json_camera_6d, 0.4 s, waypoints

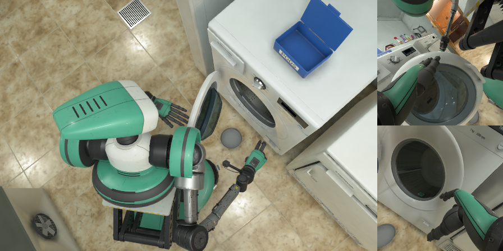R 315 128 1396, 21 -14 97, 58 -78 -24, 96, tips 15 -11 123, 23 104 125, 6 105 125, -10 41 66, -21 39 60. L -69 -32 1424, 59 39 71, -64 -32 70, 29, tips 55 -104 74, 27 -143 97, 5 -152 103, -17 -145 97, -40 -123 85. Camera 1904, -15 -22 -97
{"right": {"position": [0.315, 0.128, 1.396], "rotation": [-0.790, -0.607, 0.085, 0.576, -0.782, -0.238], "gripper": 0.096, "thumb": [0.015, -0.011, 0.123], "index": [0.023, 0.104, 0.125], "middle": [0.006, 0.105, 0.125], "ring": [-0.010, 0.041, 0.066], "little": [-0.021, 0.039, 0.060]}, "left": {"position": [-0.069, -0.032, 1.424], "rotation": [-0.494, 0.867, -0.064, -0.643, -0.315, 0.698], "gripper": 0.029, "thumb": [0.055, -0.104, 0.074], "index": [0.027, -0.143, 0.097], "middle": [0.005, -0.152, 0.103], "ring": [-0.017, -0.145, 0.097], "little": [-0.040, -0.123, 0.085]}}

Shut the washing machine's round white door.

{"right": {"position": [0.355, 0.210, 1.347], "rotation": [-0.848, -0.529, -0.033, 0.527, -0.838, -0.142], "gripper": 0.096, "thumb": [0.015, -0.011, 0.123], "index": [0.023, 0.104, 0.125], "middle": [0.006, 0.105, 0.125], "ring": [-0.010, 0.041, 0.066], "little": [-0.021, 0.039, 0.060]}, "left": {"position": [0.026, -0.005, 1.407], "rotation": [-0.446, 0.894, -0.047, -0.614, -0.268, 0.743], "gripper": 0.029, "thumb": [0.056, -0.104, 0.074], "index": [0.027, -0.143, 0.097], "middle": [0.005, -0.153, 0.102], "ring": [-0.017, -0.145, 0.097], "little": [-0.040, -0.123, 0.085]}}
